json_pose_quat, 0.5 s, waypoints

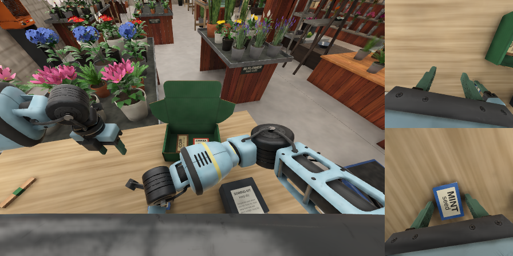R 269 119 14, 1 18 -98, 100 1 1, 75. L 400 277 152, 1 1 -100, -1 -100 -1, 60. Base. Head 0 50. Camera 172 0 548, 64 0 -77, 0 -100 0
{"right": {"position": [0.269, 0.119, 0.014], "rotation": [0.059, -0.702, -0.707, -0.069], "gripper": 0.075}, "left": {"position": [0.400, 0.277, 0.152], "rotation": [0.003, -1.000, 0.006, -0.004], "gripper": 0.060}, "base": [0.000, 0.000, 0.000], "head": [0.001, 0.871]}

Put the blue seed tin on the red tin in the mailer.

{"right": {"position": [0.269, 0.119, 0.013], "rotation": [0.058, -0.701, -0.707, -0.070], "gripper": 0.038}}
